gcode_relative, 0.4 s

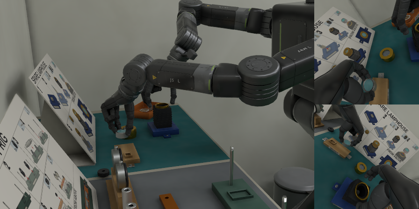R 487 -116 105, 0 0 -100, 100 0 0, 65, tips 14 7 124, 24 87 125, 7 87 125, -10 41 63, -22 40 56. L 638 30 75, 0 0 -100, -57 82 0, 31, tips 15 -23 124, 23 -68 126, 6 -70 125, -10 -43 56, -22 -42 51. Base. Camera 746 1104 471, -19 -94 -29, -98 21 -4

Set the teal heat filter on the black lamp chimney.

T1 G91 G1 X40.1 Y-36.9 Z11.1 A-0.1 B0.2 C10.4 S65.3
T1 M100 (ring) 0.0 -0.3 2.6
T1 M100 (little) 0.2 -0.7 1.5
T2 G91 G1 X-28.4 Y-27.1 Z17.3 A0.0 B0.0 C0.0 S16.1
T2 M100 (middle) 0.1 -1.6 0.8
